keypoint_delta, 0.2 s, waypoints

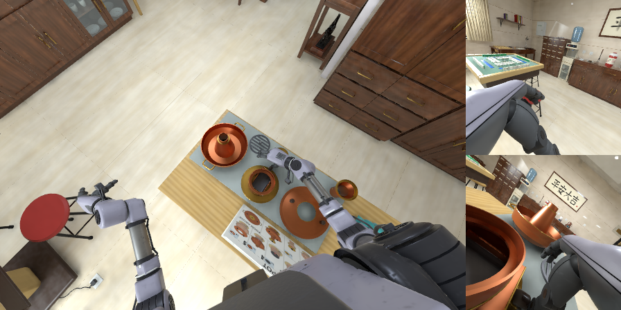R 178 900 265, -25 95 18, -77 -31 56, 81, tips 14 -1 124, 25 94 126, 5 95 125, -11 40 66, -27 38 59. L -530 699 96, -26 72 64, 94 3 34, 96, tips 15 12 123, 26 -105 124, 5 -106 125, -16 -106 122, -40 -102 103. Base. Camera 954, 0 95 31, 100 0 0

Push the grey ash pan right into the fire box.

R500500500496499502503502497t501500500i500500500m500500500r500500500l500500499 L500500500 B500500500
